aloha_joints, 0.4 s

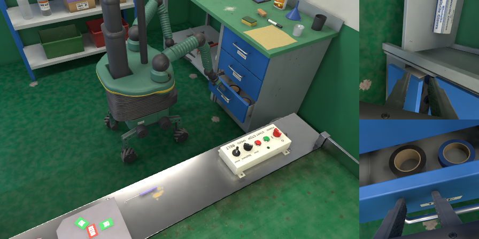R joints -12 74 -4 91 8 -21 3, 634 -131 139, 59 1 -80, 1 -100 0, 46. L joints 39 60 36 136 3 -53 48, 515 168 275, 74 -12 -66, 65 -10 75, 33. Torso joints 315. Base. Camera -544 -1498 1567, 35 60 -72, 88 -47 3
[0.678, 1.054, 0.636, 2.382, 0.048, -0.917, 0.830, 0.30, -0.207, 1.289, -0.069, 1.590, 0.138, -0.367, 0.050, 0.42, 0.315, 0.000, 0.000, 0.000]

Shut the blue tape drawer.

[0.678, 1.054, 0.636, 2.381, 0.047, -0.916, 0.830, 0.30, -0.207, 1.413, -0.094, 1.342, 0.159, -0.381, 0.045, 0.42, 0.315, 0.000, 0.000, 0.000]
